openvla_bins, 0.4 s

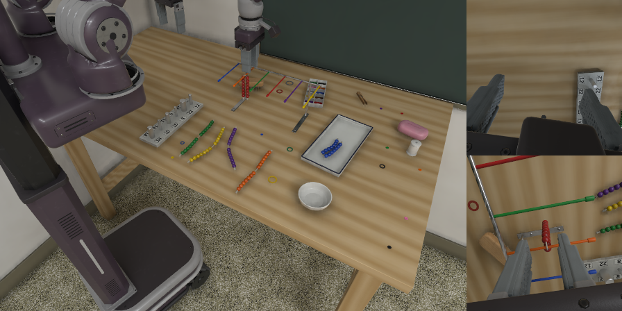R 52 -283 1009, 3 72 70, -52 60 -60, 34. L -209 -448 1099, 3 71 70, 68 50 -53, 94. Base. Camera 1478, -3 -71 -70

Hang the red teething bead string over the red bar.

128 134 134 128 128 128 91 128 128 128 128 128 128 255 128 128 128
